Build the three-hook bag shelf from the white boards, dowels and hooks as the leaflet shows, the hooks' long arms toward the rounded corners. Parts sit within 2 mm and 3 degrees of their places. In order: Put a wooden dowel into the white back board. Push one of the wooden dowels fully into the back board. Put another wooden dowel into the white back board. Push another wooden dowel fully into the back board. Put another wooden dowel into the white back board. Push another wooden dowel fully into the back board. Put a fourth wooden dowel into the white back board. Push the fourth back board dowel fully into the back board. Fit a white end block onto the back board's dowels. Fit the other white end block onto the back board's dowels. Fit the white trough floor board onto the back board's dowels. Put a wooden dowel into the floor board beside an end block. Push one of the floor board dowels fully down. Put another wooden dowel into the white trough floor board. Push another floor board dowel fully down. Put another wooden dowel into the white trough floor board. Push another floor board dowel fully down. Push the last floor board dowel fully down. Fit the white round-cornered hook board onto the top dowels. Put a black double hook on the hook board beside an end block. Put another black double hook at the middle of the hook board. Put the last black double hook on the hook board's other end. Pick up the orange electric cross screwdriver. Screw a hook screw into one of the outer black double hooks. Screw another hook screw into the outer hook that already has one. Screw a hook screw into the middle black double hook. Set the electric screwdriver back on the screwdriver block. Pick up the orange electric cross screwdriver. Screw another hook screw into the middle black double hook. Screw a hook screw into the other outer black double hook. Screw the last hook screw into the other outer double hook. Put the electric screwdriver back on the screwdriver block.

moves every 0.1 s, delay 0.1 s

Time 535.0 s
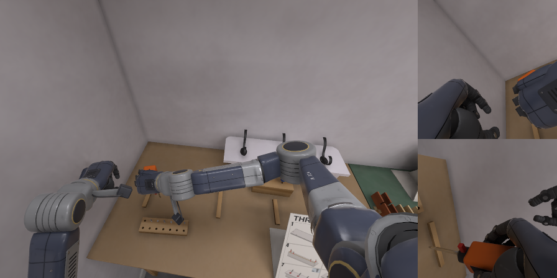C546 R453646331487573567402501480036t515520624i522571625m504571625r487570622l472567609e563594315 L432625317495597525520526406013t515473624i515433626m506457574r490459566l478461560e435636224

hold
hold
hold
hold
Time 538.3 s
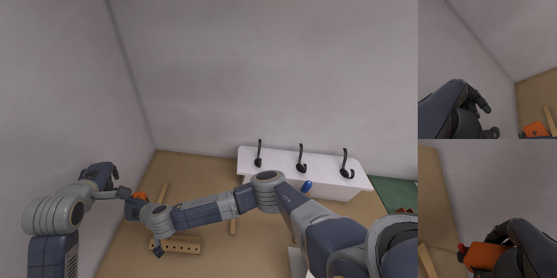C545 R440667317491574567401500487036t515520624i521571625m505571625r488570622l473567609e544611304 L431624317494596526520526406013t515473624i515433626m506457574r490459566l478461560e433636224

hold
hold
hold
hold
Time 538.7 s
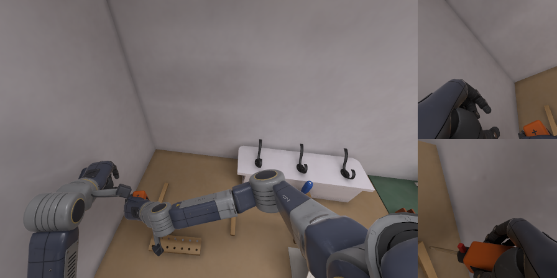C546 R441668318492575566401500487036t515520624i521571625m505571625r488570622l473567609e546611302 L431625317495597525520525405013t515473624i515433626m506457574r490459566l478461560e434636222

hold
R502498500 L501500499
R502498505500501500500
R506497510500502500500
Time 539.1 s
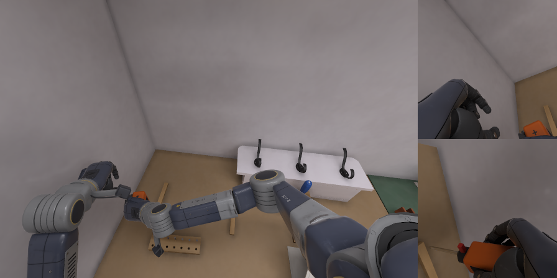C546 R440668318492574566401500487036t515520624i521571625m505571625r488570622l473567609e544611304 L430625317495597525520526406013t515473624i515433626m506457574r490459566l478461560e433636224

R512495515500504500500e511502500
R519492520500505500500e517504498
R525490524500506500500e521504498
R530488529500508500500e524503497
